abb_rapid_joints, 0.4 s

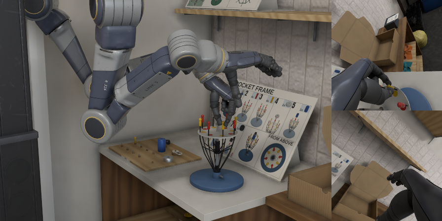R joints -74 15 135 137 45 -79 -46, 381 -360 376, 57 -9 -82, 81 -14 57, 96, tips 15 -12 123, 21 106 124, 4 106 125, -13 107 122, -28 104 102. L joints -38 38 11 68 15 -75 -35, 505 -136 220, -1 0 -100, -46 89 0, 0, tips 15 -37 124, 17 -56 126, 6 -44 64, -10 -41 57, -22 -41 52. Torso joints 716. Base. Camera -487 -1110 597, 60 76 -24, 78 -62 0
T_ROB_R: MoveAbsJ [-73.6,14.6,135.2,137.2,45.1,-78.6,-45.9], vmax, fine, tool0;
T_ROB_R: g_MoveTo 96.0;
T_ROB_R: Set_thumb [15.0,-12.0,123.1];
T_ROB_R: Set_index [21.1,105.7,124.2];
T_ROB_R: Set_middle [4.0,106.3,125.3];
T_ROB_R: Set_ring [-12.5,106.7,121.6];
T_ROB_R: Set_little [-28.1,104.4,102.2];
T_ROB_L: MoveAbsJ [-37.9,38.1,10.9,68.2,14.5,-75.1,-35.2], vmax, fine, tool0;
T_ROB_L: g_MoveTo 0.0;
T_ROB_L: Set_thumb [15.3,-37.4,124.1];
T_ROB_L: Set_index [17.2,-55.7,125.7];
T_ROB_L: Set_middle [6.2,-43.8,64.1];
T_ROB_L: Set_ring [-9.6,-41.1,57.0];
T_ROB_L: Set_little [-21.6,-41.2,52.0];
Set_torso [715.6];
Set_base [0.0,0.0,0.0];

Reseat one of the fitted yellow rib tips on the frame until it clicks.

T_ROB_R: MoveAbsJ [-73.7,14.6,135.1,137.1,45.0,-78.4,-45.9], vmax, fine, tool0;
T_ROB_L: MoveAbsJ [-37.8,38.6,10.8,68.3,14.5,-75.7,-35.0], vmax, fine, tool0;
T_ROB_L: g_MoveTo 0.4;
T_ROB_L: Set_thumb [17.1,-50.5,119.7];
T_ROB_L: Set_index [18.9,-41.5,120.2];
T_ROB_L: Set_middle [6.2,-44.3,62.9];
T_ROB_L: Set_ring [-10.1,-41.7,56.5];
T_ROB_L: Set_little [-21.2,-41.2,52.0];
Set_base [-0.1,-0.1,0.0];
